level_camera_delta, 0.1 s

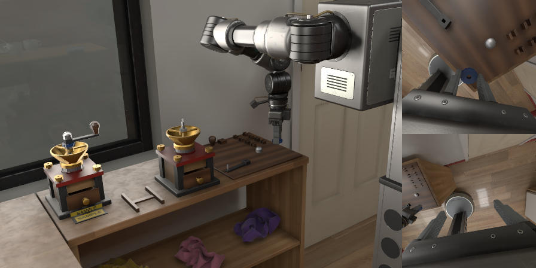R 532 307 1769, 0 100 0, 85 0 52, 110. L 247 592 1520, 0 100 1, 32 -1 95, 36. Base. Camera 674, -2 35 94, 100 5 0

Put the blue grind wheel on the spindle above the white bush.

R500500500 L456474480499486499464 B500500500
